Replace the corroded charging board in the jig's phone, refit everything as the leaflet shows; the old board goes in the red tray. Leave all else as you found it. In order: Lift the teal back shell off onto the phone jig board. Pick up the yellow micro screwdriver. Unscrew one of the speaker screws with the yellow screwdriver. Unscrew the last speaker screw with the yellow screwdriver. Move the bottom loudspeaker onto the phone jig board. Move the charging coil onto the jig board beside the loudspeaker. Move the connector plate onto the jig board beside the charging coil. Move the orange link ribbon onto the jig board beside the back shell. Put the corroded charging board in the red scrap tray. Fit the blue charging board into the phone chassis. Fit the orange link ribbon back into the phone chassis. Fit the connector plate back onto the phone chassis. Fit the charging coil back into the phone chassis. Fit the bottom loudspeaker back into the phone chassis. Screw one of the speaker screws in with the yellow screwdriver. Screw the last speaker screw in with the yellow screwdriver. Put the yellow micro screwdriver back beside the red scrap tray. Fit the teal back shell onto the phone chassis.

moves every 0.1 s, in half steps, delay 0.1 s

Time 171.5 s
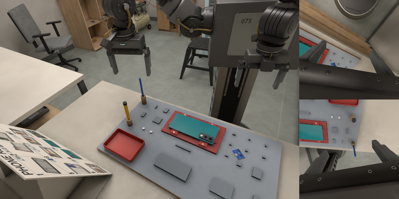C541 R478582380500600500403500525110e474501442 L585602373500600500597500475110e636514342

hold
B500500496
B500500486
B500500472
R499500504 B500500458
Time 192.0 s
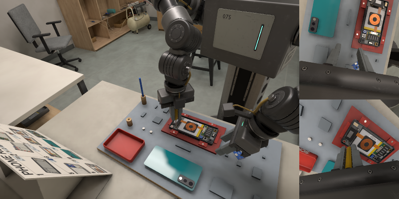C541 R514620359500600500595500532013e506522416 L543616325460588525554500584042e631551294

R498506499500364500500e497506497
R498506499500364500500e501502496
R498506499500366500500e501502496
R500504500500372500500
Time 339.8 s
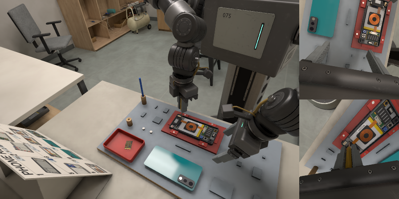C541 R521619369500600500549500413013e500520421 L543617325462588527555498584094e629533299

R497500501500366500500
R497500501500366500500
R497500501498366499500
R496500501497366501500e515486501
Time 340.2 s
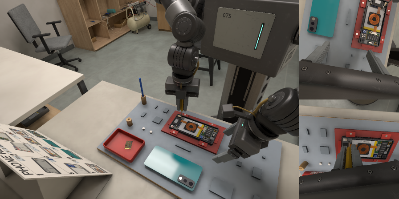C541 R521619369500600500599500483013e504516421 L543617325462588527555499584094e629533299

R498500499500366500500e504496499
R498498499500366500500e503500499
R499498497500368500500e498504499
R497500497500366500500
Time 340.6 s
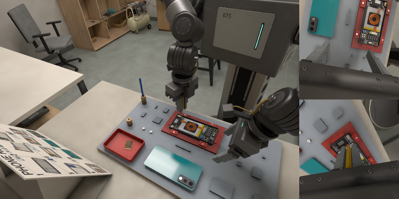C541 R520619369500600500575500566013e506514421 L543616325462588527555499584094e629533299

R499500497500366500500e501500498
R501498498500366500500e498502499
R501500498498374499500
R500500500500416500500
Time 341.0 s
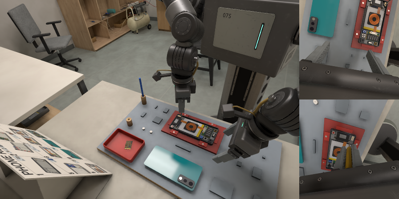C541 R520619368500600500496500600013e506514421 L543616325462588527555499584094e629533299

R500500500500460500500
hold
R500500500
hold
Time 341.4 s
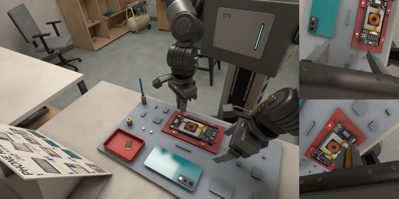C541 R520619368500600500459500591013e507514420 L543616325462588527555499584094e629533299

hold
hold
R500502500
R500506500
R500508500
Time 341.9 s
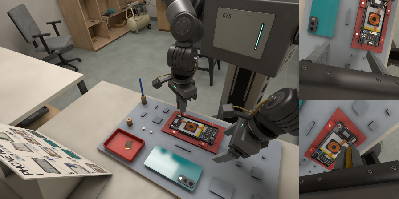C541 R520619368500600500460500591013e507514420 L543617325462588527555499584094e629533299

R500508500499508502500
R499504502499550502500
R499504502500596500500
R499504504501626498500
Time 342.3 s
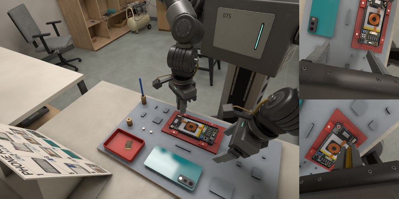C541 R520620368499600500469500595013e507515420 L543616325462588527555499584094e629533299

R499504504501634498500
R501504503500636500500
R501504503500636500500e477528498
R501504503500634500500
